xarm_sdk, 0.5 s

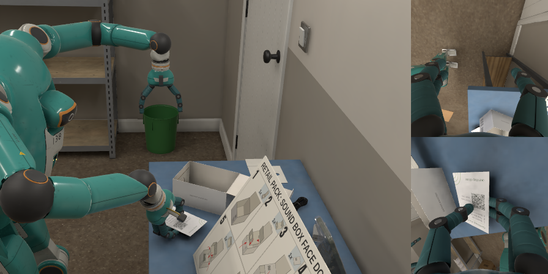R 470 -211 28, 37 46 -81, -52 -62 -59, 21, tips 0 -19 145, 12 18 147, -12 20 147. L 437 331 121, 0 -1 -100, 100 2 0, 118, tips 0 68 146, 12 -67 147, -12 -67 147. Base. Camera 419 -1280 834, 10 88 -46, 100 -9 4
right.set_servo_cartesian([469.7, -211.4, 28.1, -144.2, 0.5, -39.3])
right.set_gripper_position(143)
right.move_thumb(0.0, -19.3, 145.5)
right.move_index(11.5, 18.0, 146.9)
right.move_middle(-11.5, 20.1, 146.8)
left.set_servo_cartesian([436.9, 330.7, 121.3, 179.9, 0.3, 91.0])
left.set_gripper_position(795)
left.move_thumb(0.0, 68.1, 145.6)
left.move_index(11.5, -67.1, 146.8)
left.move_middle(-11.5, -66.8, 146.6)
base.move(0.0, 0.0, 0.0)

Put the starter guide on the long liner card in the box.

right.set_servo_cartesian([465.8, -215.6, 32.2, -144.1, 0.5, -39.3])
right.set_gripper_position(17)
right.move_thumb(0.0, -9.8, 145.5)
right.move_index(11.5, 7.3, 146.9)
right.move_middle(-11.5, 9.8, 146.9)
left.set_servo_cartesian([436.8, 330.7, 121.2, 179.9, 0.4, 91.0])
left.set_gripper_position(796)
left.move_thumb(0.0, 67.8, 146.1)
left.move_index(11.5, -67.1, 147.0)
left.move_middle(-11.5, -66.5, 146.8)
base.move(-0.1, 0.0, 0.0)
